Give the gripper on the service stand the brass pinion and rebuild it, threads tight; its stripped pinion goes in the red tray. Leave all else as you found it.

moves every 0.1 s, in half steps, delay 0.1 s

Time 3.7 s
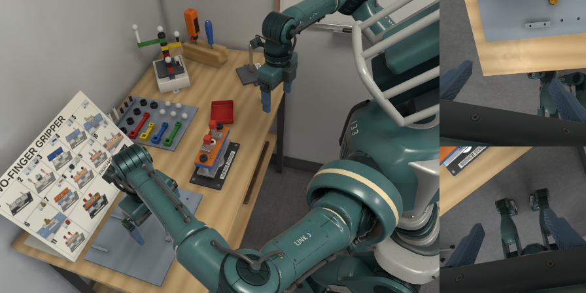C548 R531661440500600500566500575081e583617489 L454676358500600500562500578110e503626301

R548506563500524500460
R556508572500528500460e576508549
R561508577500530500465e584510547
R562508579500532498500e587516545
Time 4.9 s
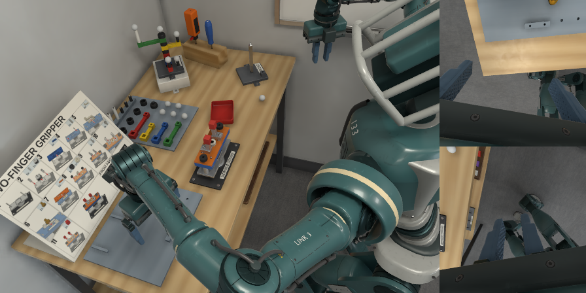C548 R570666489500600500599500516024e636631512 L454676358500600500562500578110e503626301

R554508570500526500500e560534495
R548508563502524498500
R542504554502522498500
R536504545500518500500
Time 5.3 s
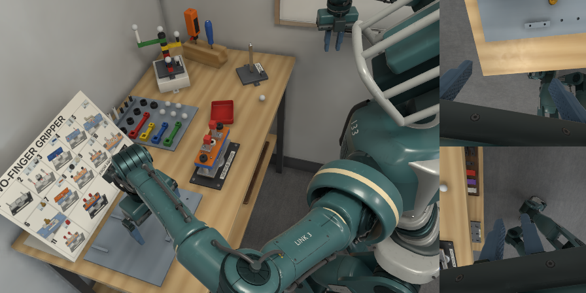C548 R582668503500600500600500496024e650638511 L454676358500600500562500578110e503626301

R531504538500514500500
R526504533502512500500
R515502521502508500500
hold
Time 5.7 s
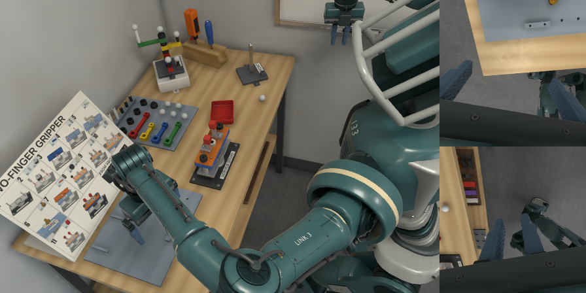C548 R588669511500600500599500486024e656643510 L454676358500600500562500578110e503626301

hold
hold
R500500500
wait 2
L497502497502500500500
L497502495506502501500
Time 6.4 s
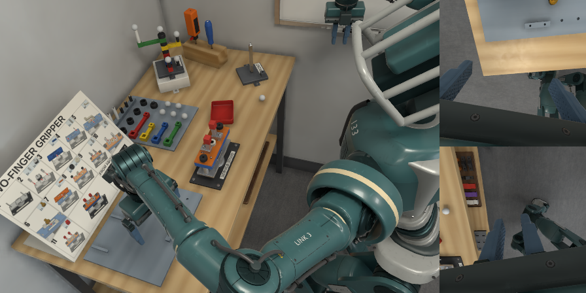C548 R588669512500600500599500485024e657643509 L454676358500600500562500578110e503626301

L496504493508502500500
L494506491511502502500e504522483
L492508491515504501500e508528478
L492512491516506501500e507536476
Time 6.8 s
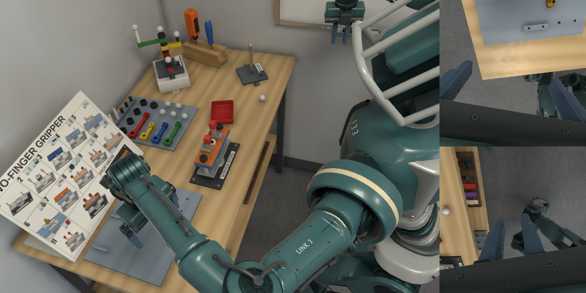C548 R588669512500600500599500485024e657643509 L453677356499600507564495577110e504630298

L491514494519506502500e505546476
L490516500521508504500e505552476
L489520506523510503500e500558482
L489522517525514503500e497566486
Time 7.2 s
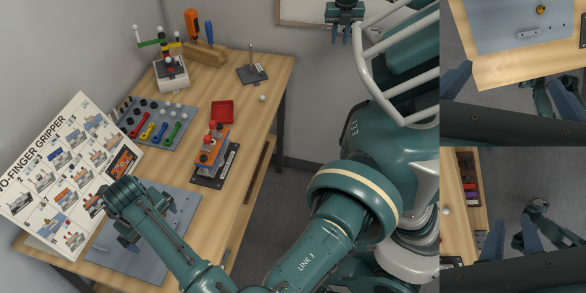C548 R588669512500600500599500485024e657643509 L451680356499597523568484571110e505639293

L489524527528518504500e494570493
L492522539530520506500e489576504
L493520555530522508500e482580512
L493516571531526510500e477580525
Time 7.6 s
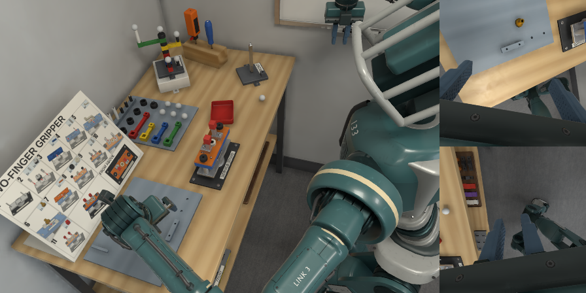C548 R588669512500600500599500485024e656644509 L449685362500590544578472556110e504655292

L497510589531530512500e472580539
L504506604531534512500e466574552
L511498620531538512500e461566568
L523492634531540512500e458556581
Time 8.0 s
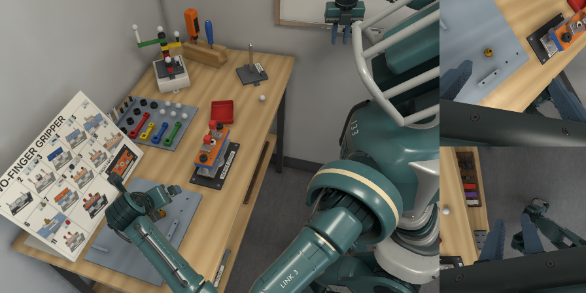C548 R588669511500600500599500485024e657643509 L449687383507577563591469528110e497672300

L537490645529544510500e457548595
L553488652522548509500e456532608
L572484654518550508500e460518617
L588482651514552507500e465504622
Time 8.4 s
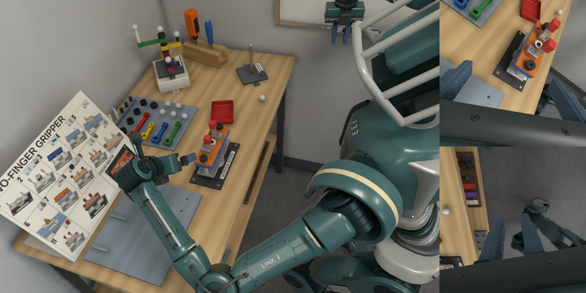C548 R588669511500600500599500485024e656643509 L458684415525565571596474489110e488682321

L600480644508554509500e472488625
L612478633505554513500e478472627
L623476623501554516500e490464627
L625478608498554521500e500454625
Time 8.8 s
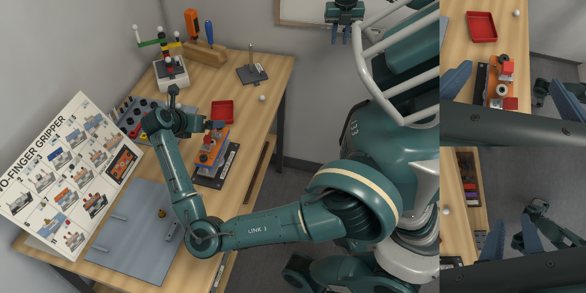C548 R588669512500600500599500485024e656643509 L481679446548565559585484449110e481680349

L626480594497552525500e509442617
L623482578496550528500e517430609
L618486565492546530500e528428600
Re500502500 L609492550493542532500e536428592
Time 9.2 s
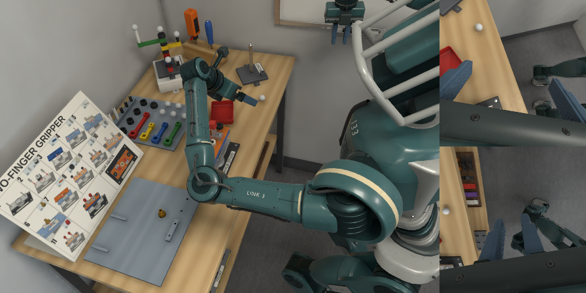C548 R588669511500600500599500485024e656643509 L509675466553577536560496420110e483667376

L599498540493540534500e542430581
L586502531491536535500e548430573
Re502496500 L575504525491532535500e552434562
L563506519493528534500e553438556
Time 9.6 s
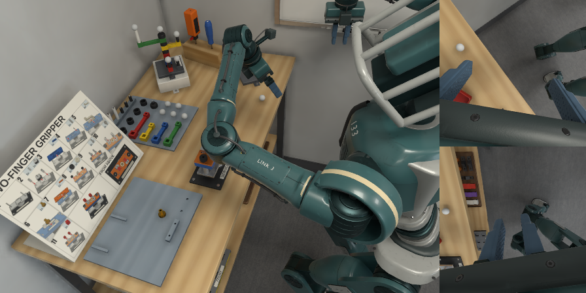C548 R588669512500600500599500485024e656644509 L530675474539591516534502406110e492652394

L552506513493524532500e550446542
L541508510492522530500e552456540
L533506509494518528500e547460531
L526506507495514524500e542466524
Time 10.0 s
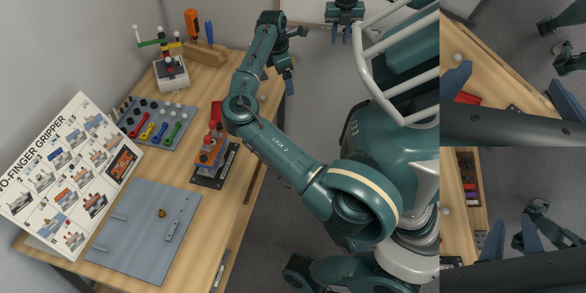C548 R588669512500600500599500485024e657643509 L541677477518598505515502401110e504640405

L519506504496512521500e534472517
L515504501496510517500e530478514
L511502502497508513500e525482511
L507502503498504509500
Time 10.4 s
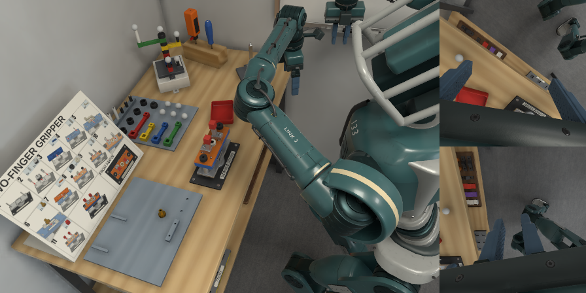C548 R588669511500600500599500485024e657643509 L545678478503600500507500400110e512633409

L502502502499502504500
hold
hold
hold
B504502506
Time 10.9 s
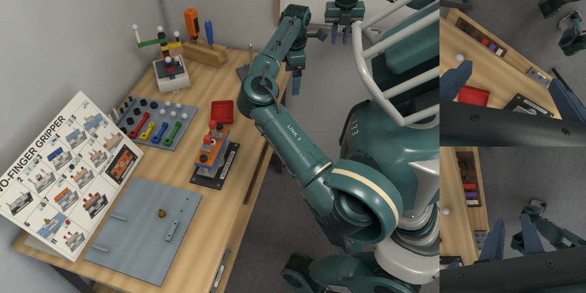C548 R588669511500600500599500485024e657643509 L546678478500600500505500400110e515632411

B514507520
B525514538
B535519552
B541522561
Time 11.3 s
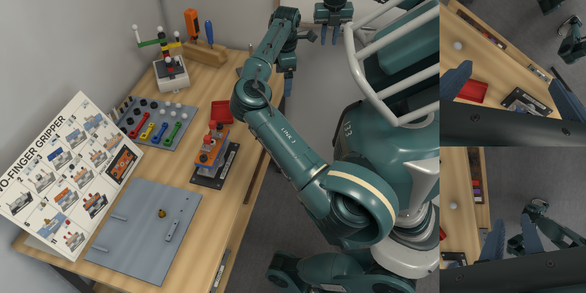C548 R575669512499600500600501491024e643643514 L535678476500600500511500401110e507632407

B542523563
B539522559
B533519550
B524513536
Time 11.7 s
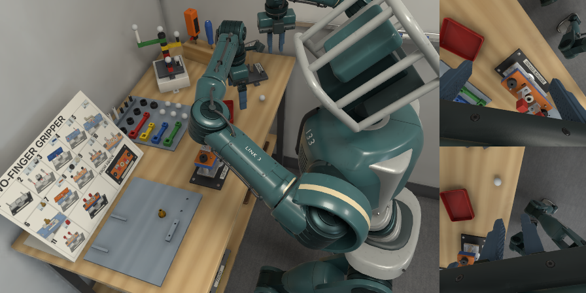C548 R531669507500600500600500510024e598643522 L498679465500600500529500404110e485632391

B512506519
hold
hold
hold
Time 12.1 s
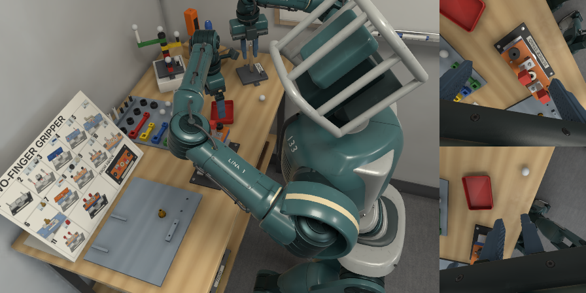C548 R515669503500600500599500517024e581643523 L485678458501600500536500407110e477632384

hold
hold
hold
L500504500500500500460
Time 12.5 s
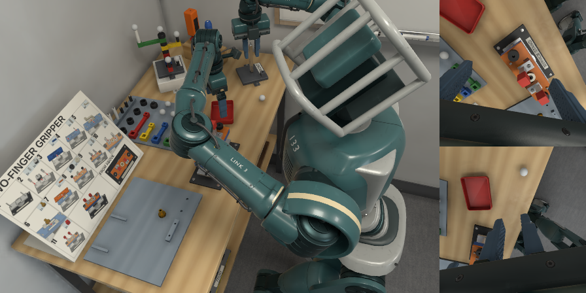C548 R516669503500600500599500517024e582643523 L486678459500600500536500407110e477632385

L500510500500500500460
L500512498500500500460
L500512498500500500460
L500510498500500500460
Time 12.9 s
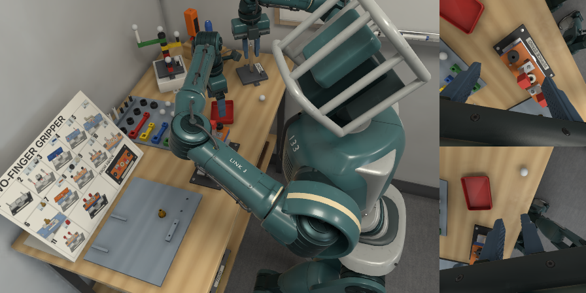C548 R516669503500600500599500517024e582643523 L486680458500600500536500407083e477633384

L500510498500500500460
L500512500500500500461
L500512500
L500510500
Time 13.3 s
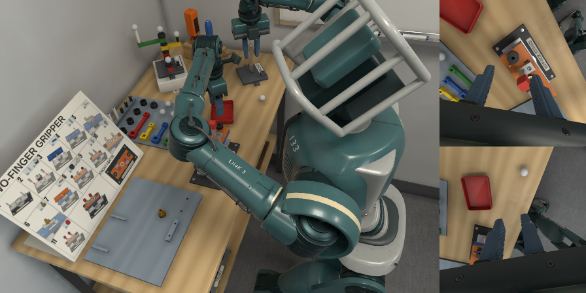C548 R516669503500600500599500517024e582643523 L486683458500600500536500407047e476634384

L500510498500498500500
L500512498
L500514498
L500522500
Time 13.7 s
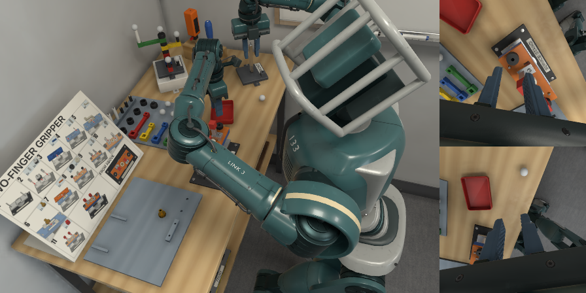C548 R516669503500600500599500517024e582643523 L486685458500600500537500407031e475635384

L500534500
L500546500
L500550500e494520499
L500546500e496516499
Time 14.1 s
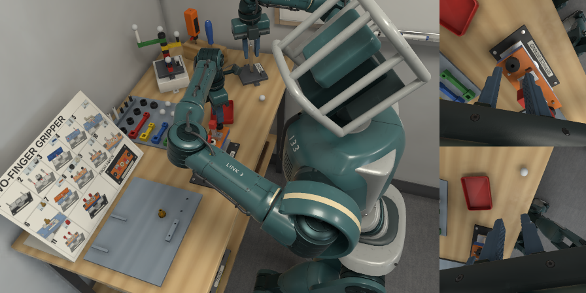C548 R516669503500600500599500517024e582643523 L486694458500600500537500407031e474639384

L500538500
L500528500
L500520500
L500512500
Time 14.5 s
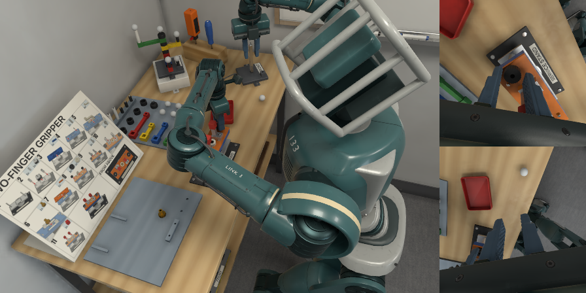C548 R516669503500600500599500517024e582643523 L486701458500600500537500407031e473643384

hold
hold
L500498500500500500485
hold
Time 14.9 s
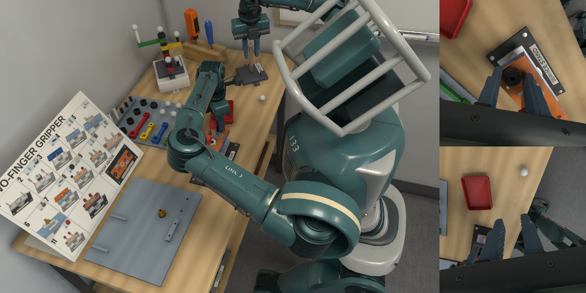C548 R516669503500600500599500517024e582643523 L486702458500600500537500407031e473644384

L500500500
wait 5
L502500498
hold
hold
L502500498500462500500
L502500498500422500500e502490500
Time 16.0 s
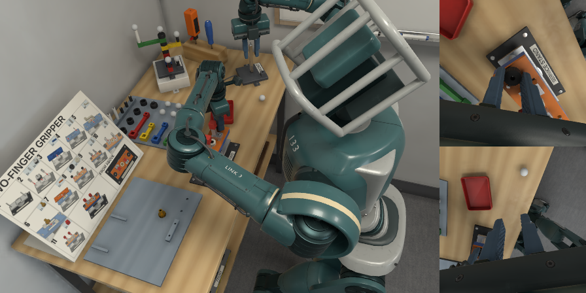C548 R516669504500600500599500517024e582643523 L486702458500600500537500407024e473644384

L502500498500402500500
L502500498500400500510
L502500498500436500504
L498500498
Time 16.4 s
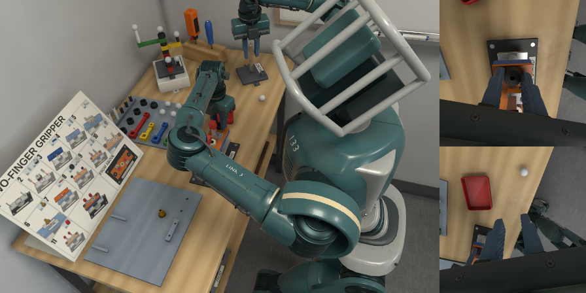C548 R516669504500600500599500517024e582643523 L486702458500600500586499449030e474642384

L488500492500496500500e496492491
L483502489
L498500511
L511500532
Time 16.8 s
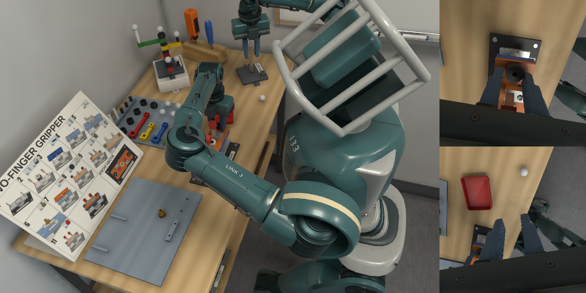C548 R516669503500600500599500517024e582643523 L485702456501600500591499458028e473641383

L518500527
L517500503
L503500475
L489500459
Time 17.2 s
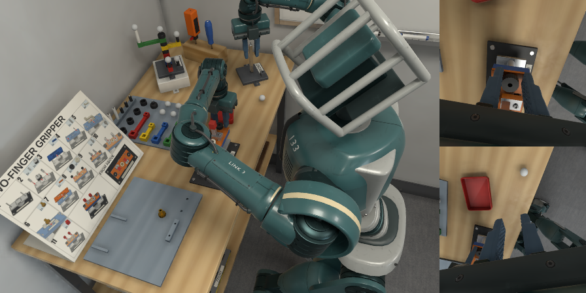C548 R516669504500600500599500517024e582643523 L487702460500600500591500458028e475642386

L486500472
L487500497
L497500525500500500500
L514500538e524502536
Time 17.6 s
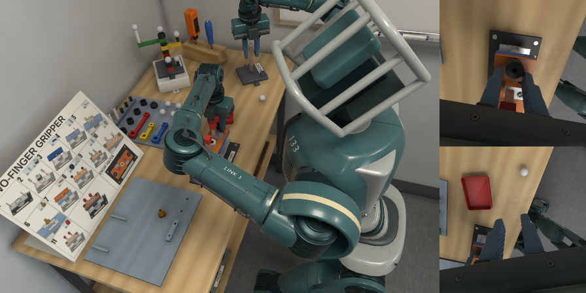C548 R516669503500600500599500517024e582643523 L484702455500600500591500458028e472642382

L518500527e520494524
L517500503
L503500475
L492500461
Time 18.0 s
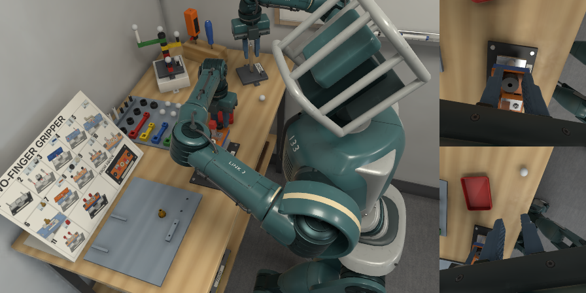C548 R516669504500600500599500517024e582643523 L487702460500600500591500458028e475641386

L486500472
L487500495
L497500523
L514500538
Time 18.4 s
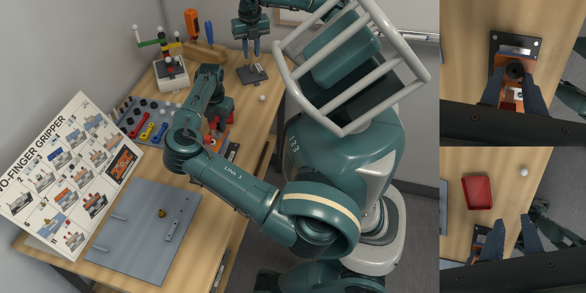C548 R516669503500600500599500517024e582643523 L484702455500600500591500458028e472641382

L518500529
L517500503
L503498475
L489498459e476490464
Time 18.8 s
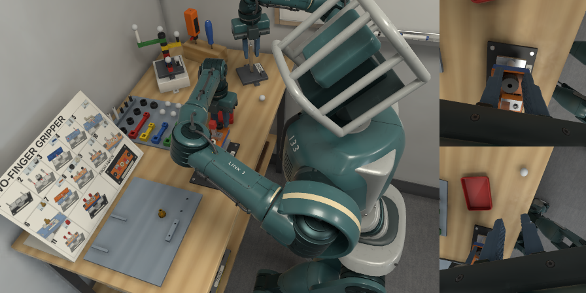C548 R516669504500600500599500517024e582643523 L487702460500600500591500458028e475642386

L486498472e484492475
L486500493e497498495
L488500503
hold
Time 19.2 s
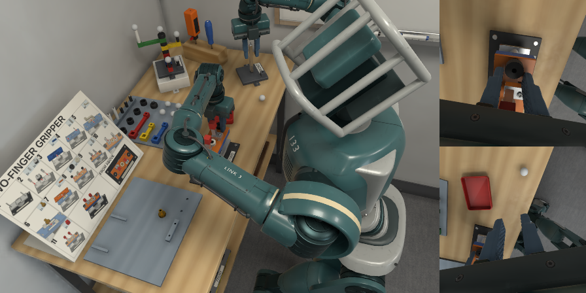C548 R516669503500600500599500517024e582643523 L484702455500600501591500458028e472641381

hold
L505500523
L515500540
L518500529
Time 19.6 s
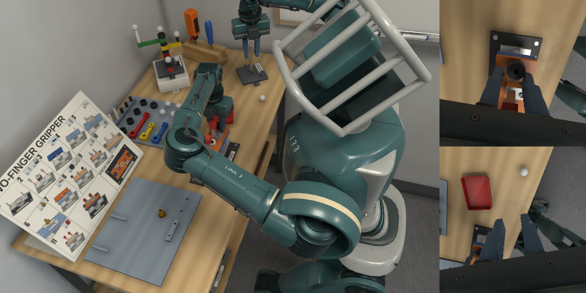C548 R516669503500600500599500517024e582643523 L485702457501600500591499458028e473641383

L517500503
L503500475
L489498459
L486500472
